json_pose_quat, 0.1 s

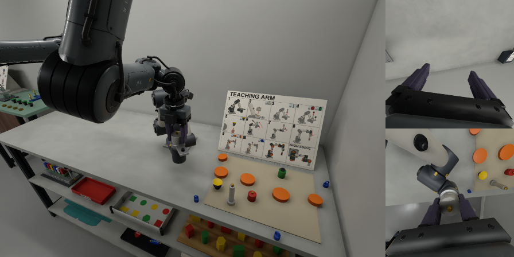R 187 -155 211, -1 2 -100, 9 -100 -2, 43. L 329 335 323, 30 27 -91, 12 94 32, 94. Base. Camera -300 -473 585, 76 40 -51, 44 -90 -5
{"right": {"position": [0.187, -0.155, 0.211], "rotation": [0.008, -0.999, -0.047, 0.004], "gripper": 0.043}, "left": {"position": [0.329, 0.335, 0.323], "rotation": [0.141, 0.082, 0.975, 0.151], "gripper": 0.094}, "base": [0.000, 0.000, 0.000]}

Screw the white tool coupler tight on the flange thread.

{"right": {"position": [0.188, -0.155, 0.211], "rotation": [0.008, -0.999, -0.048, 0.004], "gripper": 0.057}, "left": {"position": [0.329, 0.336, 0.323]}}
